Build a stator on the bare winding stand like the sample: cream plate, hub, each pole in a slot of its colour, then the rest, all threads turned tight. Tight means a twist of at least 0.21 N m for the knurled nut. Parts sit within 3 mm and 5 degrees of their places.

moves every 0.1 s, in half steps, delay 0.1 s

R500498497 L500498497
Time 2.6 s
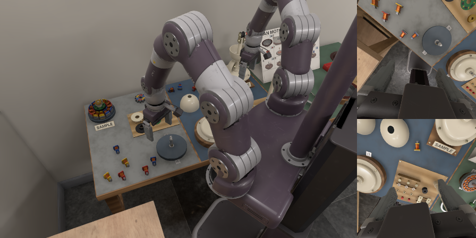C547 R585686502500600500563500578094e591571462 L483679404500600500563500578094e510565372

R501496484
R503492465
R503490446
R503488435
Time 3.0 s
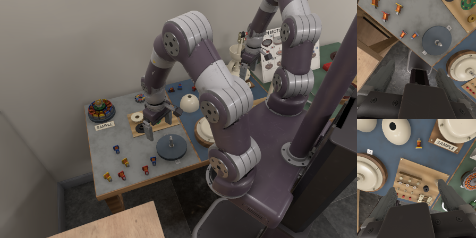C547 R585685497500600501563500578094e591570460 L483679404500600500563500578094e510565372

R504488428
R504486425
R504488425
R503488426
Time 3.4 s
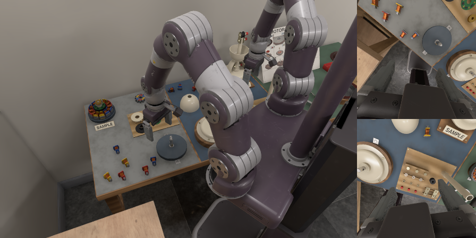C547 R586683483500600501563499577094e592565451 L483678404500600500563500578094e510565372

R503488432
R503490440
R503492459
R502496480
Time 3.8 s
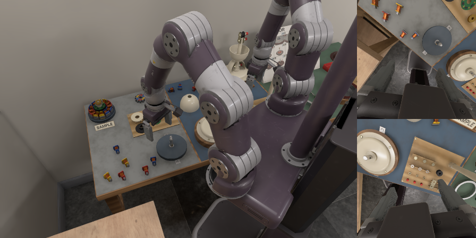C547 R587681470500600501563499577094e592561442 L483678404500600500563500578094e510565372

hold
hold
hold
B501499497
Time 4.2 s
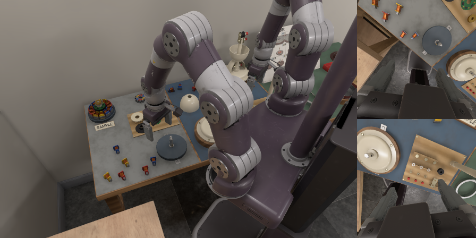C547 R587681469500600500563500578094e592560440 L483678404500600500563500578094e510565372

B504496489
B509492477
B514487465
B518483455
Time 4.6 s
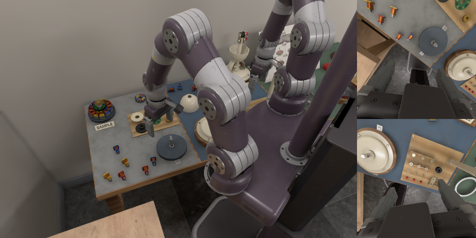C547 R591681471500600501567500575094e594560442 L484678411500600501567500575094e509565377

B521480446
B524477437
B527474430
B529471424
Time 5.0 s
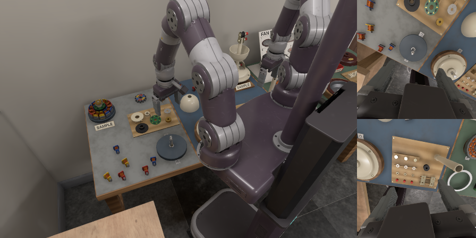C547 R607681481500600501578500562094e605560451 L492679439500600500578500563094e511565399

B530470421
B530469420
B530469419
B529470421
